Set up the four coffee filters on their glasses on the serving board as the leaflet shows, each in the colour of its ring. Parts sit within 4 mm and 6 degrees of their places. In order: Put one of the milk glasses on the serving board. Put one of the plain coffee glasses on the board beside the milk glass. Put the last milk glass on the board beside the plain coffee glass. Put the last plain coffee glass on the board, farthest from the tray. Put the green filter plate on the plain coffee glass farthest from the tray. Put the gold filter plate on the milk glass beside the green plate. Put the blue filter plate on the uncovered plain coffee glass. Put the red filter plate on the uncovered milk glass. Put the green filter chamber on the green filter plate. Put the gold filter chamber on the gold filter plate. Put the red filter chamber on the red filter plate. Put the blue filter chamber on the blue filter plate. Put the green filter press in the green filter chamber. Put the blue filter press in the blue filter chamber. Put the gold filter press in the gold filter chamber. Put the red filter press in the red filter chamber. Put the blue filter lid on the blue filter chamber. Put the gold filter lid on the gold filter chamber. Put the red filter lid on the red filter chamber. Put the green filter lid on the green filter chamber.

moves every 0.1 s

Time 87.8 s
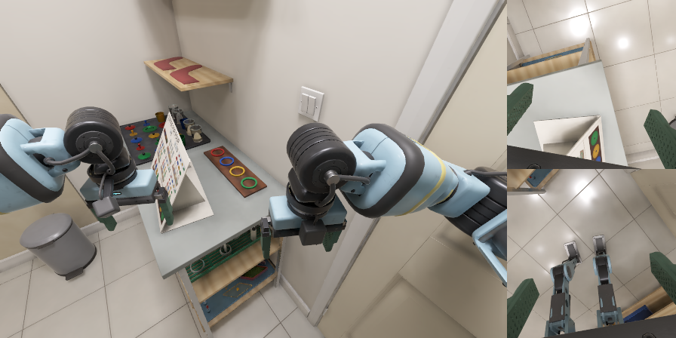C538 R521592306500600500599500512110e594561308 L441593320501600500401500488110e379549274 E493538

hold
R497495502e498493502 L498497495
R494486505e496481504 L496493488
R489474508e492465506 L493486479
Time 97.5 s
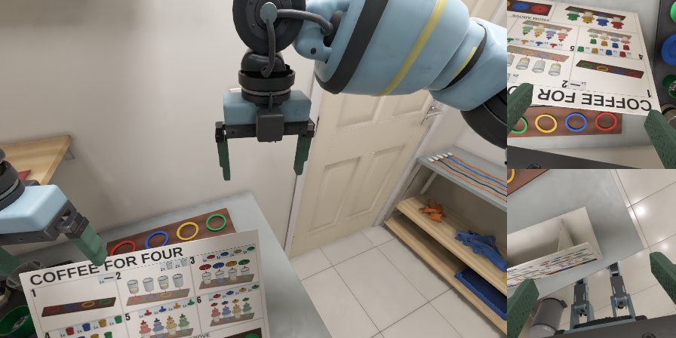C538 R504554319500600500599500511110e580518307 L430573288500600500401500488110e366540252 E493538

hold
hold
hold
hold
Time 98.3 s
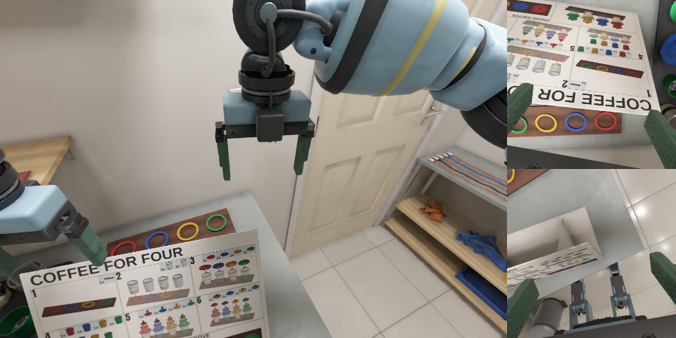C538 R504554319500600501599500511110e578518308 L430573288500600500401500488110e364540253 E493538

E509501
E532503
E560506
E578508
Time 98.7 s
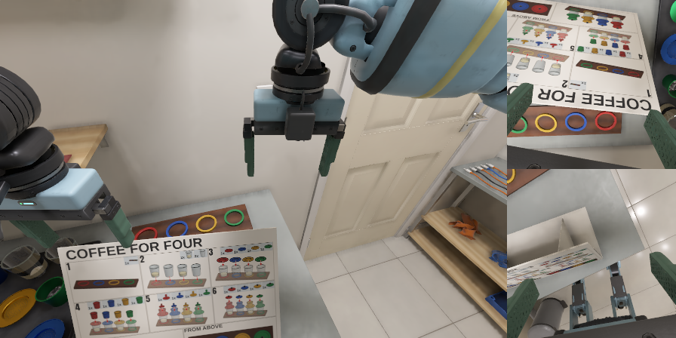C538 R518554318500600501600500496110e590517295 L440573298500600500400500504110e370540274 E502539

E574507
E550505
hold
hold
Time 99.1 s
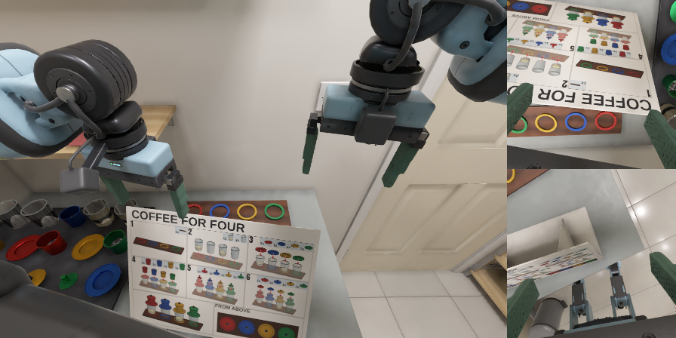C540 R537554312500600501597500474110e602517274 L456572310500600500403500525110e383539301 E515540

hold
hold
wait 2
R506500492500501500500 L504498499499497500482
R514500482500502500500 L509495497497492500500
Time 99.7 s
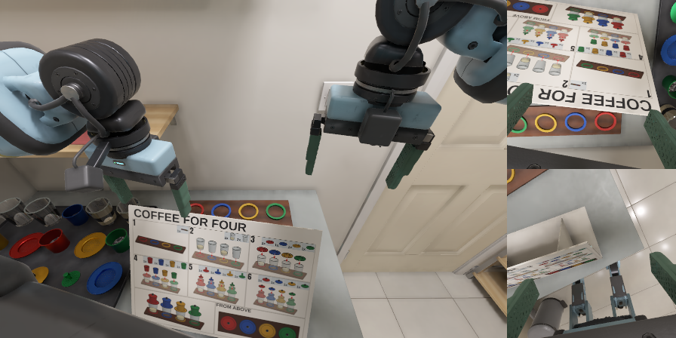C540 R538554312500600501596500474110e603517273 L457572310500600500403500525110e384539303 E515540

R523500472500503500500 L515495495495488501500
R529500464500504500500 L520496494493485501500
R531500460500505500500 L521497494492484501500
R532500459499505500500e533503466 L520497495492484500500
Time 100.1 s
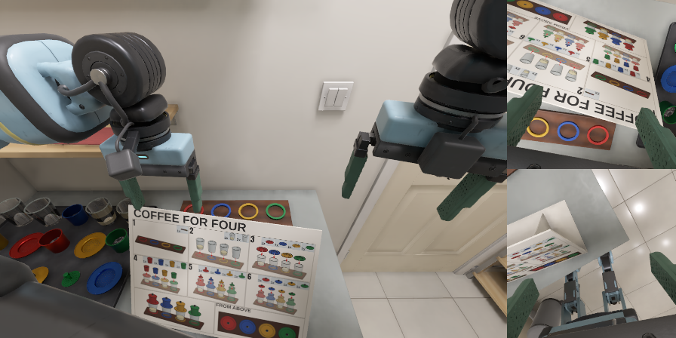C540 R550554296500600501595500468110e617518262 L465570308499599489400500503092e391538308 E515540

R531500460499505500500e531502463 L519498496492484499500
R529500462499504500500e528504463 L517498496492483499500
R523500470499503500500 L515499497492483498500
R516500479499502499500 L514498498493483497500
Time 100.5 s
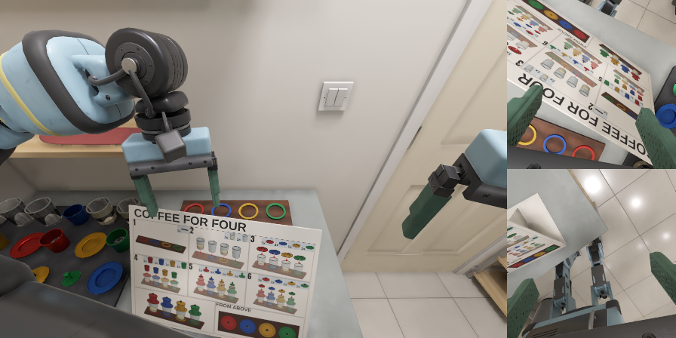C540 R562554281500600501592501462110e629520247 L473569306505597478403500477092e396537311 E515540

R508500490 L512499499493483498500
R502499498500501500500 L510498499493484497500
L509499500493484496500
L509498500494483496500
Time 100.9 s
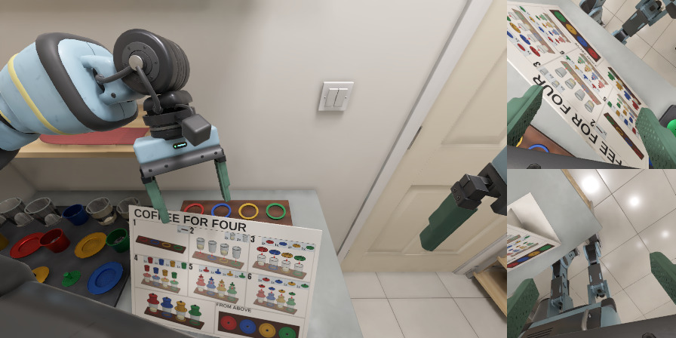C540 R564554278500600501592500461110e631521244 L477569306514595471410500456092e395539311 E515540

L509498501494483496500e492500496
L509499501495483496500e491499495
L508499501495482496500
L509497501495483495500
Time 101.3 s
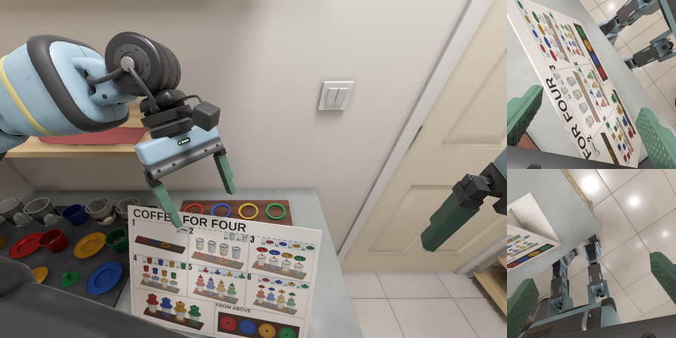C540 R564553277500600501592500461110e631521244 L481568306528591468425500433092e392538309 E515540

L509499501496483494500
L508499501497483495500
L508498501497483495500
L509498502497483494500
